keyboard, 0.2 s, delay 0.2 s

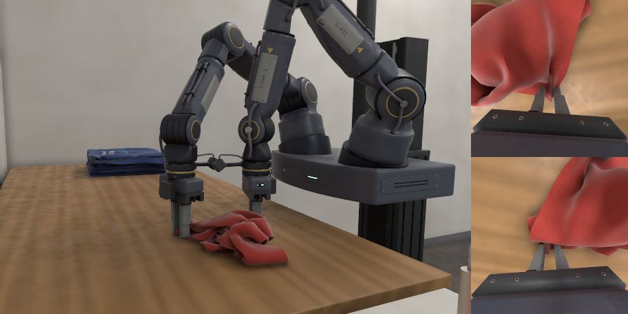R -119 271 877, 0 100 -1, 65 0 -76, 19. L 48 270 916, 0 100 -1, -13 0 99, 18. Base. Camera 1086, 0 12 99, 100 -1 0

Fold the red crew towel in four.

R> x9 L> x8
